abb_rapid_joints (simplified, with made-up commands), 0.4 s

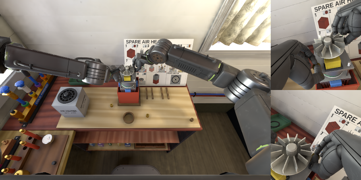R joints 74 30 -78 93 62 -54 59, 575 8 1018, -12 40 -91, 97 25 -1, 0, tips 15 33 88, 16 48 89, 6 36 62, -8 34 56, -18 33 50. L joints 110 38 -125 123 42 -54 132, 508 71 1018, 11 -42 -90, -96 -27 1, 0, tips 17 -31 89, 16 -49 89, 5 -36 62, -8 -34 55, -18 -33 50. Torso joints 771. Base. Head 0 53. Camera 123 1 1434, 61 0 -79, 0 -100 0
T_ROB_R: MoveAbsJ [73.7,30.1,-77.9,93.2,62.0,-53.8,59.0], v10, fine, tool0;
T_ROB_R: g_MoveTo 0.0;
T_ROB_R: Set_thumb [15.4,32.9,88.2];
T_ROB_R: Set_index [15.7,48.1,89.2];
T_ROB_R: Set_middle [5.5,36.2,62.4];
T_ROB_R: Set_ring [-8.3,33.7,55.7];
T_ROB_R: Set_little [-18.2,33.1,50.3];
T_ROB_L: MoveAbsJ [109.9,37.9,-124.8,122.6,41.6,-54.1,131.7], v10, fine, tool0;
T_ROB_L: g_MoveTo 0.0;
T_ROB_L: Set_thumb [16.8,-31.3,88.7];
T_ROB_L: Set_index [16.0,-49.0,89.3];
T_ROB_L: Set_middle [5.3,-36.4,61.9];
T_ROB_L: Set_ring [-8.4,-33.5,55.2];
T_ROB_L: Set_little [-18.2,-32.9,49.7];
Set_torso [770.8];
Set_base [0.0,0.0,0.0];
Set_head [0.0,52.6];

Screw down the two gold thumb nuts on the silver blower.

T_ROB_R: MoveAbsJ [73.9,30.3,-75.7,91.5,69.8,-53.4,47.9], v30, fine, tool0;
T_ROB_R: Set_thumb [15.8,39.1,86.0];
T_ROB_R: Set_index [16.6,42.2,87.5];
T_ROB_R: Set_middle [5.5,36.2,59.4];
T_ROB_R: Set_ring [-8.3,33.7,53.7];
T_ROB_R: Set_little [-17.2,33.1,48.3];
T_ROB_L: MoveAbsJ [107.9,38.1,-119.4,124.6,43.0,-63.5,134.5], v60, fine, tool0;
T_ROB_L: Set_thumb [16.4,-43.2,83.5];
T_ROB_L: Set_index [17.4,-36.5,85.2];
T_ROB_L: Set_middle [5.4,-36.4,56.6];
T_ROB_L: Set_ring [-8.4,-33.5,51.3];
T_ROB_L: Set_little [-16.6,-33.0,46.2];
Set_torso [768.4];
Set_base [-0.1,-0.1,0.0];
